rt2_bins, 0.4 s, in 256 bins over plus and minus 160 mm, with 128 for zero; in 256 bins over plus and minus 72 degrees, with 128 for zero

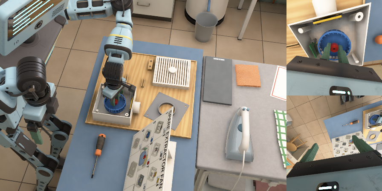R 329 -375 529, 0 0 -100, 0 100 0, 110. L 404 74 64, 0 0 -100, -37 -93 0, 23. Base. Camera 686 -894 1434, -9 60 -80, 98 21 4

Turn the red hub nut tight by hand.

0 128 128 128 128 128 128 0 128 128 128 127 129 41 224 128 128 128
